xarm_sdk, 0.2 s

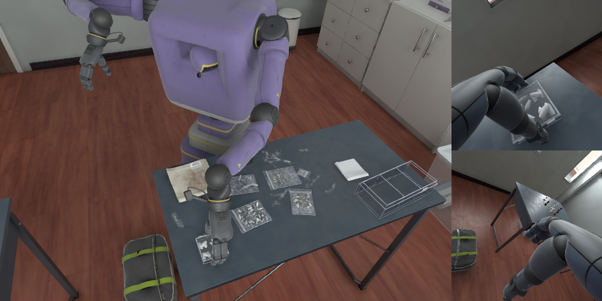R 450 -258 996, 0 0 -100, 100 0 0, 83, tips 17 -11 104, 26 92 107, 7 92 107. L 737 358 793, 16 -13 -98, -68 -73 -1, 75, tips 17 5 106, 26 -86 106, 7 -86 106. Camera 1108 574 1585, -64 -31 -70, -45 89 2
right.set_servo_cartesian([450.0, -258.0, 995.6, -179.9, 0.0, 90.0])
right.set_gripper_position(850)
right.move_thumb(16.7, -10.8, 104.2)
right.move_index(26.3, 91.8, 106.6)
right.move_middle(7.2, 91.8, 106.6)
left.set_servo_cartesian([737.3, 357.8, 792.5, -179.2, -12.1, -43.0])
left.set_gripper_position(773)
left.move_thumb(16.7, 4.6, 105.9)
left.move_index(26.3, -86.1, 106.5)
left.move_middle(7.2, -86.1, 106.5)

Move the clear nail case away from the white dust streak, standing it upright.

right.set_servo_cartesian([450.0, -258.1, 995.5, -179.9, 0.0, 90.0])
left.set_servo_cartesian([737.0, 356.5, 787.9, -179.2, -12.1, -43.0])
left.set_gripper_position(619)
left.move_thumb(16.7, -6.7, 107.9)
left.move_index(26.3, -76.3, 106.8)
left.move_middle(7.2, -81.3, 106.8)
